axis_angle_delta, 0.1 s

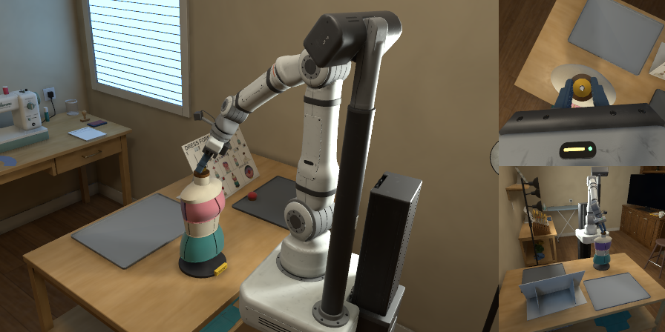R 467 -53 383, 43 20 -88, 44 -90 1, 30. Base. Camera -305 964 977, 46 -78 -42, -86 -52 4

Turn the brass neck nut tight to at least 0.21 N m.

position: 0.0 -0.1 0.1; rotation: 0.02 0.02 -1.00 17.0; gripper: 2.8
base: 0.0 0.0 0.0
